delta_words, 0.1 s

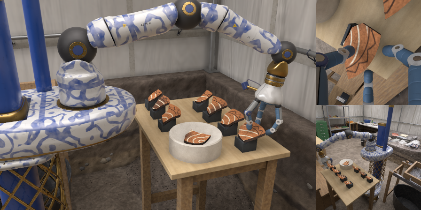R 331 455 927, -22 97 -7, 93 23 28, 53, tips 0 -34 147, 30 18 147, -30 17 147. Base. Camera 529, 0 37 93, 100 1 0

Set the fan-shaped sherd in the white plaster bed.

R left 11 down 4 near 3 tipleft 1 close 15t500504499i495497499m505497498 B500500500
